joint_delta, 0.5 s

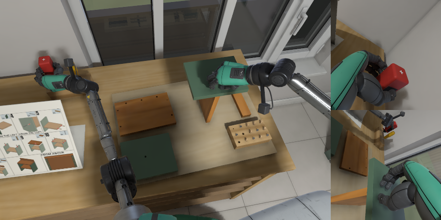R joints 92 29 -73 88 93 -55 -34, 560 48 248, 36 14 -92, 7 98 18, 15, tips 15 32 124, 23 62 125, 7 63 125, -9 40 66, -21 39 59. L joints 51 23 20 54 -61 -50 143, 625 702 188, 79 56 -24, 58 -82 1, 41, tips 15 -18 124, 21 -73 125, 4 -76 125, -12 -78 122, -27 -71 109. Torso joints 276. Base. Camera 82 187 880, 50 4 -87, 10 -99 1

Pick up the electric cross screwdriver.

R496500499498501502497503t502497501i500500500m500500500l499500499 L508499503518512490470483t501485497i500507499m500505500r500502500l500501500 B500500500
